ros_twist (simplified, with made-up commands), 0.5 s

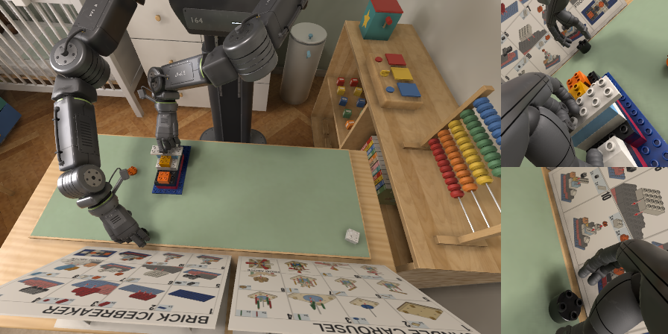R 646 -172 52, 0 0 -100, 71 71 0, 56, tips 13 5 104, 20 74 106, 5 74 105, -8 33 55, -18 33 50. L 378 -139 92, 4 -1 -100, -100 -4 -4, 25, tips 13 -12 91, 14 -65 87, 5 -36 62, -8 -34 55, -18 -33 50. Base. Camera 803 132 700, -51 0 -86, -5 100 3

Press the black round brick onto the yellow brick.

right_twist: {linear: {x: 0.002, y: 0.001, z: -0.044}, angular: {x: 0.00, y: 0.00, z: 0.00}}
right_gripper: {position: 0.027}
right_thumb: {thumb_x: 0.000, thumb_y: 0.031, thumb_z: 0.000}
right_index: {index_x: 0.000, index_y: -0.032, index_z: 0.000}
right_middle: {middle_x: 0.000, middle_y: -0.034, middle_z: 0.000}
right_ring: {ring_x: 0.000, ring_y: 0.000, ring_z: 0.000}
right_little: {little_x: 0.000, little_y: 0.000, little_z: 0.000}
left_twist: {linear: {x: 0.000, y: 0.000, z: 0.000}, angular: {x: 0.00, y: 0.00, z: 0.00}}
left_gripper: {position: 0.027}
left_thumb: {thumb_x: 0.000, thumb_y: 0.000, thumb_z: 0.000}
left_index: {index_x: -0.002, index_y: -0.001, index_z: 0.004}
left_middle: {middle_x: 0.000, middle_y: 0.000, middle_z: 0.000}
left_ring: {ring_x: 0.000, ring_y: 0.000, ring_z: 0.000}
left_little: {little_x: 0.000, little_y: 0.000, little_z: 0.000}
cmd_vel: {linear: {x: 0.000, y: 0.000}, angular: {z: 0.000}}
